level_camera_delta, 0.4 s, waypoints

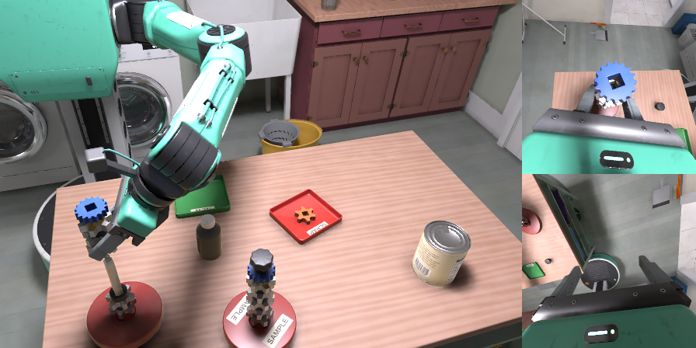R -685 328 510, 0 100 0, -99 0 -17, 110. L -234 515 448, -67 74 -5, -8 0 100, 48. Base. Camera 737, 1 65 76, 100 -2 0

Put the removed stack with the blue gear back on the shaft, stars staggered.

R500500500 L501512499500500500490 B500500500
